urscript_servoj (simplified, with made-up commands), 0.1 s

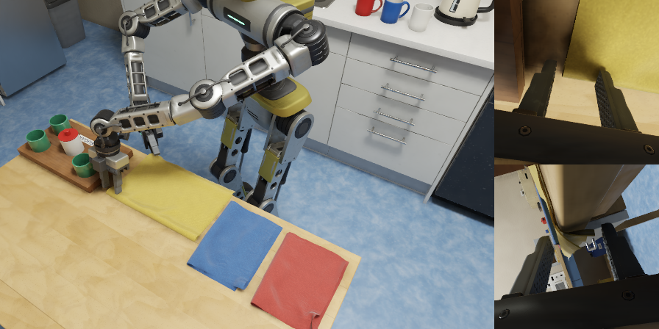R joints 56 43 -115 83 -145 -35 108, 403 -69 791, 27 93 -26, -7 -25 -97, 50. L joints 66 -15 -74 25 46 -73 -118, 585 -12 826, 23 13 -97, -32 95 5, 41. Torso joints 449. Base. Camera 758 801 1691, -45 -52 -72, -76 65 1
right: servoj([0.9704, 0.7484, -2.0044, 1.4413, -2.5245, -0.6191, 1.8798])
right: rq_move(140)
left: servoj([1.1595, -0.2573, -1.2939, 0.4430, 0.8038, -1.2825, -2.0604])
left: rq_move(160)
set_torso([0.449])
set_base([0.000, 0.000, 0.0000])

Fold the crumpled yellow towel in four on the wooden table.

left: servoj([1.1559, -0.2646, -1.2936, 0.4248, 0.8025, -1.2696, -2.0668])
set_base([0.000, 0.000, 0.0002])
